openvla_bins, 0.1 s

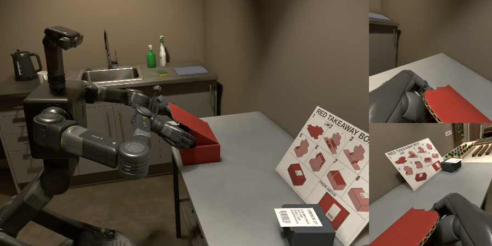R 25 66 1246, 66 35 66, 58 31 -75, 2, tips 15 36 124, 22 57 126, 5 50 125, -12 50 121, -27 50 109. L -8 -22 1447, 77 64 0, -33 39 -86, 2, tips 15 -37 124, 21 -57 126, 5 -51 125, -12 -50 121, -27 -55 109. Base. Camera 1530, -3 -92 -40

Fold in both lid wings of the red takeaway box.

128 128 128 128 128 128 14 128 127 128 128 129 128 128 129 128 128 129 128 128 129 128 128 128 128 128 128 128 14 128 129 128 128 128 128 128 127 128 128 127 128 128 127 128 128 128 128
